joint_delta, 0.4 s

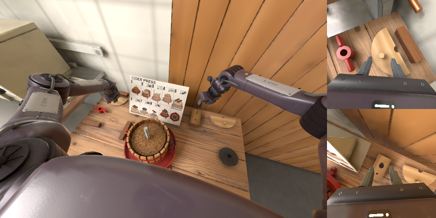R joints 89 22 -106 68 -58 1 -72, 634 -94 912, 23 16 -96, 50 -87 -2, 40. L joints 77 53 -122 57 -39 -16 -18, 557 583 791, 27 46 -85, 87 -50 0, 50. Torso joints 772. Base. Camera 125 23 1473, 55 17 -81, 29 -96 0

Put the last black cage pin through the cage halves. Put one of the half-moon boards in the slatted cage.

R460465485436537501477500 L427432506358546563486500 B500500500
